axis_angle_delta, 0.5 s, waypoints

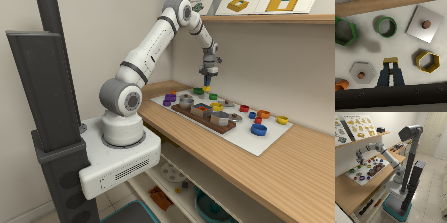R 698 126 115, 7 0 -100, -5 -100 -1, 7. Base. Camera -187 -531 433, 59 68 -43, 77 -64 4

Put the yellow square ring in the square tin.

position: -9.7 -6.9 0.2; rotation: -0.37 0.28 0.89 1.7; gripper: 1.1
base: 0.0 0.0 0.0
